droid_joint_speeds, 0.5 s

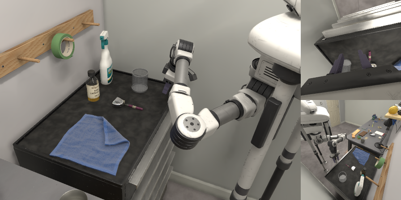R joints -94 85 70 137 92 95 107, 589 154 109, 31 2 -95, -51 85 -15, 44. Torso joints 620. Camera -157 828 754, 64 -50 -58, -59 -81 5

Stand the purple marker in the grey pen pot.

[-0.25, -0.05, 0.35, 0.12, 0.98, -0.28, 0.09, 0.60, 0.000]
